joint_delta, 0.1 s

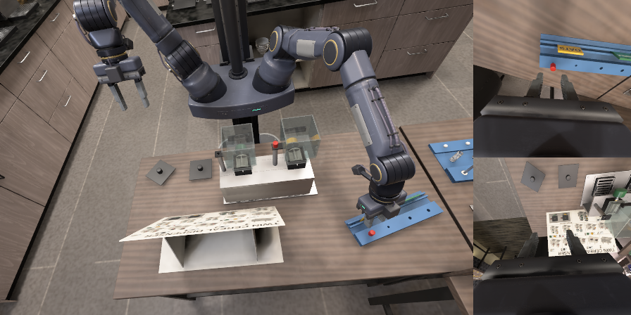R joints -27 -13 -20 107 -28 69 10, 378 -297 403, 34 0 -94, 0 100 0, 56. L joints 6 62 -14 49 -12 51 10, 690 354 115, 23 9 -97, -30 95 1, 35. Torso joints 572. Base. Camera 896 22 832, -56 -7 -83, 6 99 -13

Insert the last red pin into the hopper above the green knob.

L516509512488503492473500 B500500500
